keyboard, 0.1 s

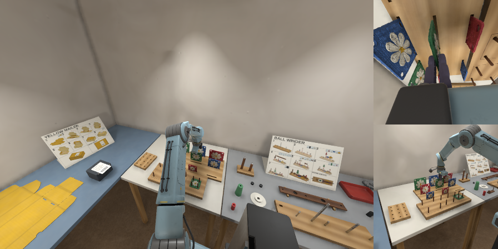R 77 690 758, 1 100 2, -29 2 -96, 6. Base. Camera 817, 0 50 87, 100 0 0

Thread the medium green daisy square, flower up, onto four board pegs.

> r7 s2 i2 q7 l2 x6
